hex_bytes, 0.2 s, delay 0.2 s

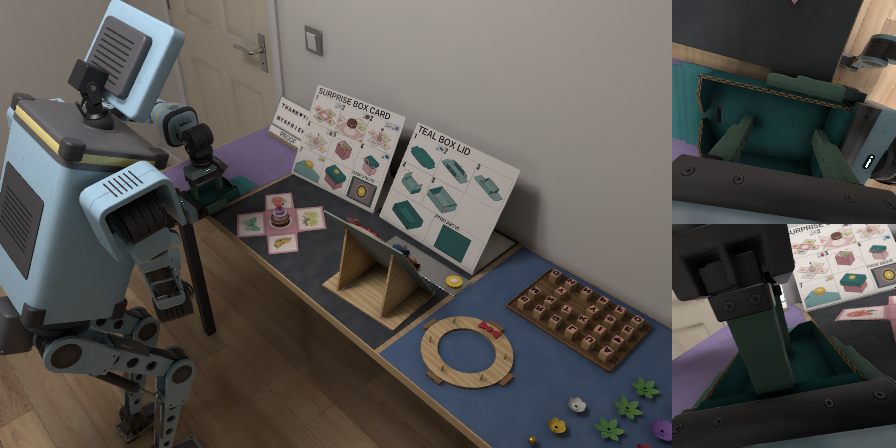R -420 1099 1562, 73 1 68, 68 1 -73, 101. L -432 1096 1550, -1 100 -1, -74 -1 -68, 73. Base. Camera 1917, -2 62 79, 100 3 0

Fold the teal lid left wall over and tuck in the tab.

8008008008008008002247FF7FC80E800800800525800800800
